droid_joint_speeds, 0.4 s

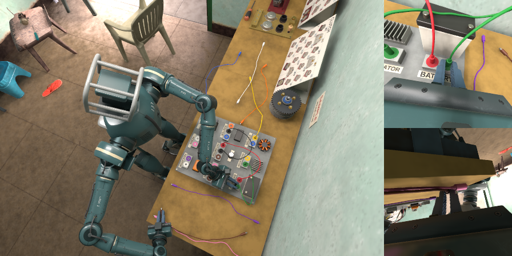R joints 93 80 -116 88 141 -94 58, 306 -367 15, -42 71 -57, -86 -51 0, 10. L joints 100 -8 -121 74 50 -62 105, 604 -90 44, 80 -1 -60, -1 -100 1, 13. Torso joints 331. Base. Camera 556 -267 1231, -22 30 -93, 91 39 -9

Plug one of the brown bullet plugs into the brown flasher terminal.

[0.08, 0.06, 0.04, 0.12, -0.10, 0.01, 0.10, 1.00, 0.10, 0.01, -0.02, 0.10, -0.01, -0.04, 0.08, 0.77, 0.000, 0.000, 0.000, 0.000]
